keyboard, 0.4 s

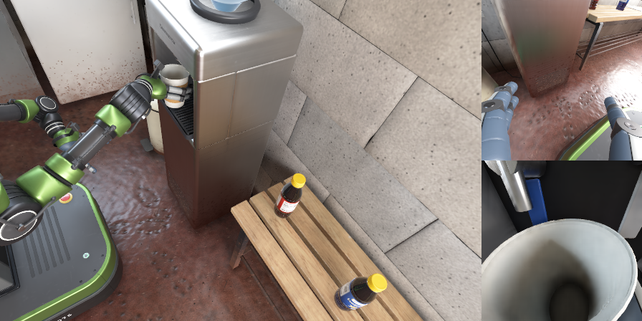R -103 594 740, 69 34 63, 67 0 -74, 36, tips 0 -27 145, 12 27 146, -12 26 146. L -406 889 660, 83 55 -5, -4 -4 -100, 126, tips 0 75 145, 12 -74 147, -12 -74 147. Camera 1335, 11 79 61, 99 -14 0

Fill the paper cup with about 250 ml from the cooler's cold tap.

R> a10 r1 w17 q2 x15
